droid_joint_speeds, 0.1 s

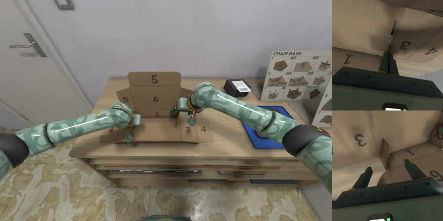R joints 66 29 -69 95 74 -80 78, 575 -73 99, 39 31 -87, -14 95 28, 90. L joints 64 38 -79 103 59 -87 94, 548 170 42, 49 1 -87, 0 100 1, 2. Torso joints 291. Base. Head 0 48. Camera 162 0 565, 67 0 -74, 0 -100 0

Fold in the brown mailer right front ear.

[-0.09, 0.41, -0.14, 1.11, -0.09, -0.56, 1.01, 0.18, 0.00, 0.00, 0.00, 0.00, 0.00, 0.00, 0.00, 1.00, 0.000, 0.000, 0.000, 0.00, 0.00, 0.00]
